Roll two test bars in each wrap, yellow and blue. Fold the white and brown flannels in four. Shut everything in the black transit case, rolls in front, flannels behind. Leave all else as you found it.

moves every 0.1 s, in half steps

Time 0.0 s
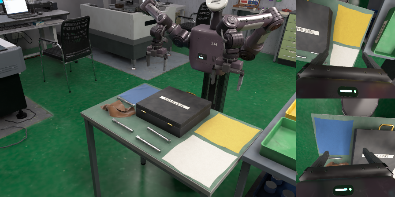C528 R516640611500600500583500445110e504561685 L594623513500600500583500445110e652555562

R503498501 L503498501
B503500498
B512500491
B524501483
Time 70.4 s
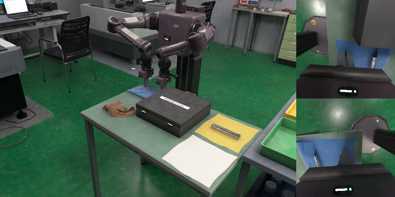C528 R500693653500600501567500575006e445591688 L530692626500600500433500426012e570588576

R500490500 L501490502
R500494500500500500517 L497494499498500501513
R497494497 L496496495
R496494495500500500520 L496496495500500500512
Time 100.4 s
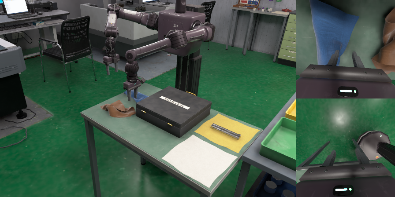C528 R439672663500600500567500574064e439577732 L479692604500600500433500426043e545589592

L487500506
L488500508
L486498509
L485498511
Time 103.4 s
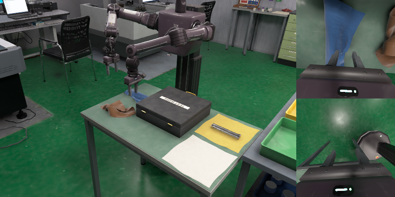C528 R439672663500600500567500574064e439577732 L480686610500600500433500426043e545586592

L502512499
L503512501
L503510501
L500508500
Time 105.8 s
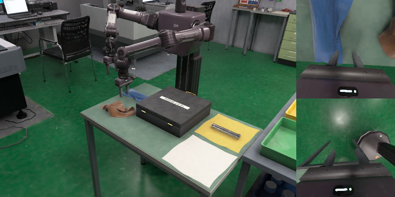C528 R439672663500600500567500574064e439577732 L464692616500600500433500426043e532593607

L490498501500500500497
L488498495
L487500494
L486500490
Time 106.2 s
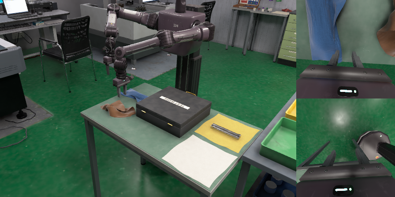C528 R439672663500600500567500574064e439577732 L461692616500600500433500426040e530595611

L484498488500500500492
L486496488
L491496492
L497498497
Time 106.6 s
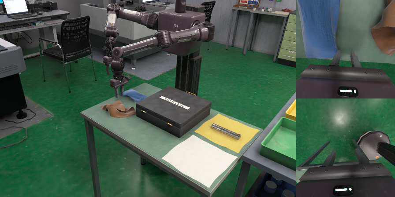C528 R439672663500600500567500574064e439577732 L457692613501600500433501426032e527596616

hold
L504498501
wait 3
L506498500
L509498501
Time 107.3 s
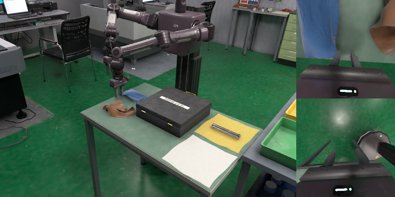C528 R439672663500600500567500574064e439577732 L456692613501600500433500426032e527597617

hold
hold
hold
hold
R504498499498500501503 L506490500
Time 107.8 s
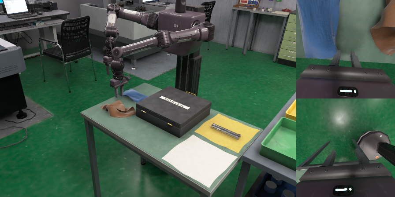C528 R439672663500600500567500574064e439577732 L457692613501600500433501426032e527596616

R506498498498500501504 L508480499
R507498496 L510474499
R508498493500500500506 L513472500
R512498492 L517468501
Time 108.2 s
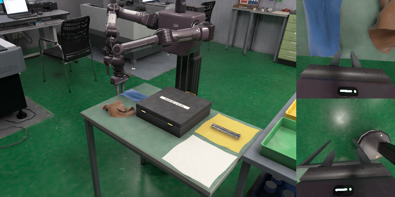C528 R440672662500600500567500574070e439577732 L458687613500600500433500426032e529593613

R514498491 L518466498
R516498491 L524466496e515470474
R515498489 L533466491
R518498486 L545462483
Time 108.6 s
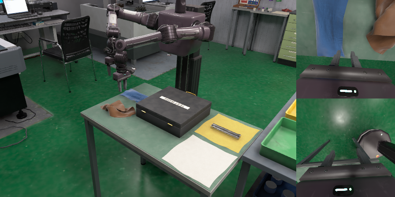C528 R443672660500600500567500574070e439577729 L464679612500600500433500426032e533586606

R525500479 L557460475500500500503
R533500473e500492460 L568460470
R540500466 L576460467
R546502460 L579462464e566454451
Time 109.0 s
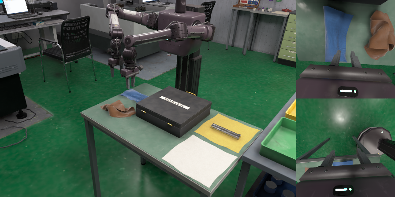C528 R450672653500600500567500574070e438575722 L478671605500600500433500426032e546579592

R552504454500502500500 L581466464500500500504e567454460
R556502451 L579470466e569470461
R557504448 L579476466502500499505e569480465
R558504446500502500500 L579482466
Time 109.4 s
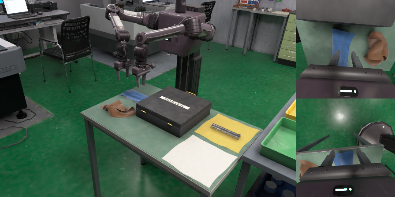C528 R462674642500600500568500573070e440575708 L495665597499600500433500426037e562570583

R561504447 L584486467
R559506449 L591486464
R557506450e526502431 L599486462
R554506453500502500500 L600488459499500498503
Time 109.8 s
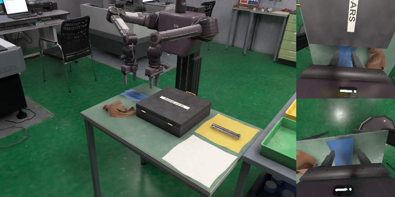C528 R475675630500600500569500573070e444576693 L516662588499600500433500426040e582569577

R549506457 L597490462
R541508464 L586490468e585500496
R534508470 L573492472e572500502
R530510476498502501500 L553494481
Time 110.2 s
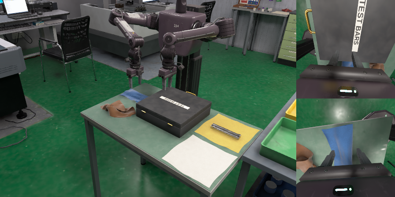C528 R484677622500600501569500572070e450578682 L533660581500600500433500426040e602569576

R527514479 L532496490
R525518479 L515496495
R523520480
R520520483
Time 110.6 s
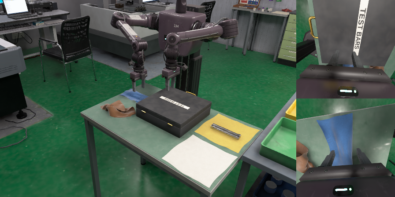C528 R489681617500600500570500572070e454581675 L536660580500600500433500426040e607570576

R517518486 L499500504
R514514491
R509510495
R504504499
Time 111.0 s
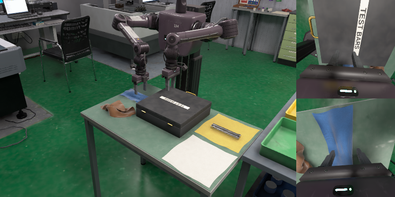C528 R492685614500600500570500572070e456584672 L536660580500600500433500426040e607570576

R501500502
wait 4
R497498503 L497498503
L495498504
hold
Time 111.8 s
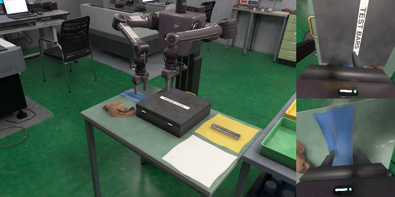C528 R491684615500600500570500572070e456584672 L536660580500600500433500426040e606570576

hold
hold
R499506504
R499514504
R499518503
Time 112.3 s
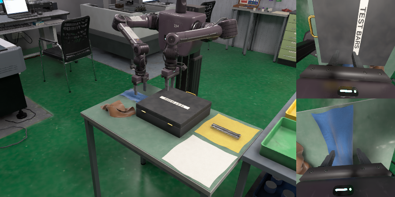C528 R491686615500600500570500572070e456585672 L536660580500600500433500426040e606570576

R501518502
R501518502
R501518502
R501516502
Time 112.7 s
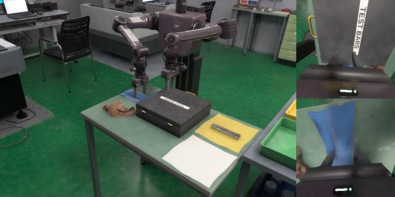C528 R491690615500600500570500572070e457588671 L536660580500600500433500426040e606570576

R501514502
R499510503
R499504503
hold
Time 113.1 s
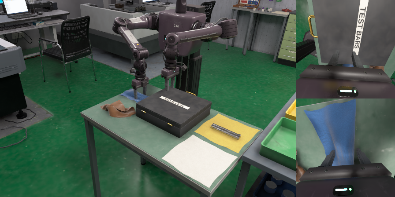C528 R491693614500600500570500572070e457589671 L536660580500600500433500426040e606570576

R501500502500502500497
Re506496494
hold
hold
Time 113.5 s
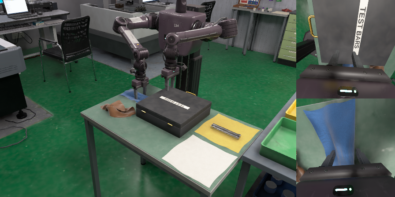C528 R491693614500600500570500571067e457588670 L536660580500600500433500426040e606569576

hold
R499498504500498500495
hold
R501498504500500500497
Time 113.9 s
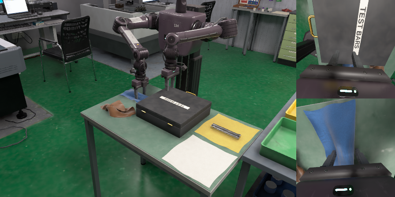C528 R491693615500600500570500572059e457588670 L536660580500600500433500426040e606569576

hold
R501498502499500498495
hold
R501500504498500501495
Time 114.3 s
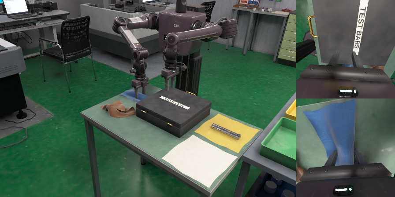C528 R491693615500600500570500572049e457588670 L536660580500600500433500426040e606569576

R501500504
hold
hold
R501498502500500500495
